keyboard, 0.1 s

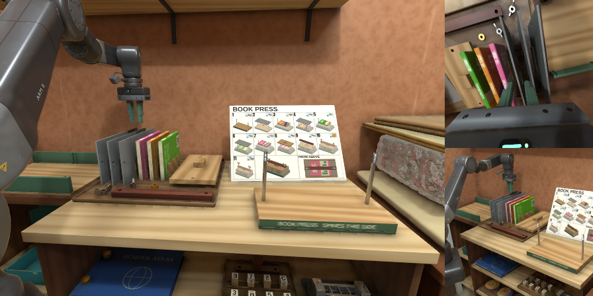R -330 103 855, -1 100 0, -97 0 24, 24. Base. Camera 1118, 0 24 97, 100 0 0

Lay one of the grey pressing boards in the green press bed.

> d1 f15 q1
